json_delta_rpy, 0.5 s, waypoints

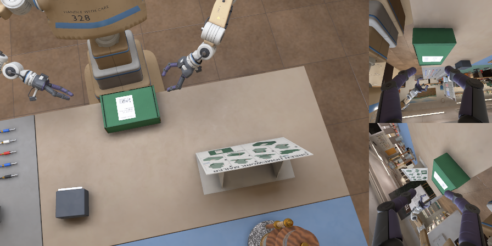R 357 -202 192, 53 77 -36, -59 2 -81, 60, tips 0 -38 146, 0 38 147. L 397 223 197, 7 -73 -68, 100 6 4, 60, tips 0 39 146, 0 -38 147. Base. Camera 1050 116 1545, -31 9 -94, 25 97 1

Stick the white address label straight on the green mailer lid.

{"done": true}
